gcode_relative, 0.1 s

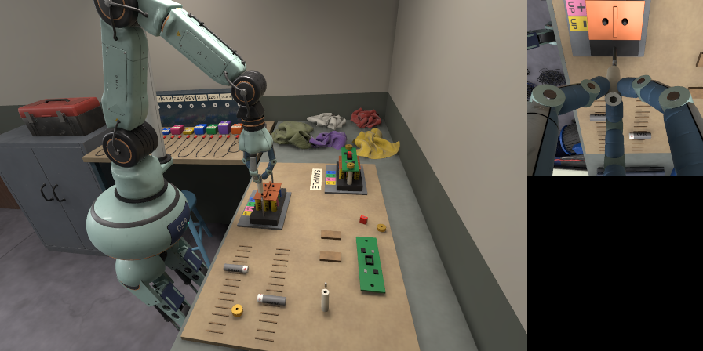R 373 -14 1036, 0 0 -100, 86 -51 0, 10, tips 0 -14 146, 10 5 146, -12 6 146. Base. Camera 570 -714 1455, -22 84 -50, 97 20 -9

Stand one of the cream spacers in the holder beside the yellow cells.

G91 G1 X0.1 Y-0.2 Z-6.0 A-0.6 B-0.4 C0.0 S0.0
